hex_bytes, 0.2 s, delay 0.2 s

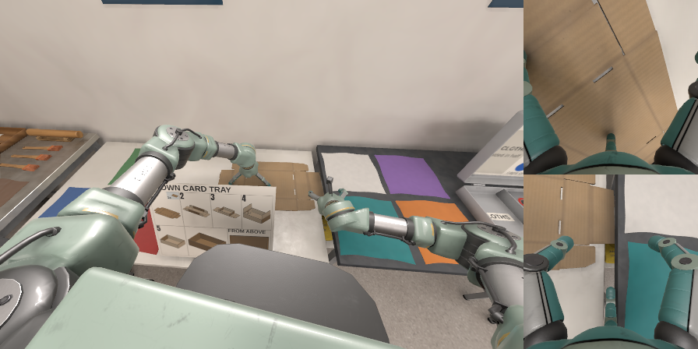R 260 608 371, 19 73 66, 89 15 -43, 116, tips 0 -66 147, 57 33 147, -57 33 146. L -58 688 572, 2 93 36, 6 -36 93, 142, tips 0 109 127, 96 -54 129, -96 -55 128. Base. Head 12 50. Camera 1505, 0 77 64, 100 0 0

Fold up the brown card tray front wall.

8008008008008008002E68008008008008008008008008007B17FD7FF80C7F68080008008008007F48018008027F07FA800800800800800
